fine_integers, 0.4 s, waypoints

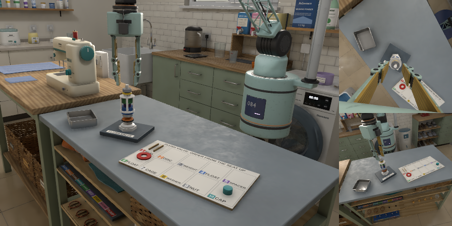R 925 -82 225, 0 0 -100, -74 67 0, 52. Camera 1529 843 477, -63 -70 -33, -75 66 3
92468,-8212,22491,-12798,28663,41,5185

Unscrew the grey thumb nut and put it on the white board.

92543,-8202,19986,-12980,28646,-2,5185
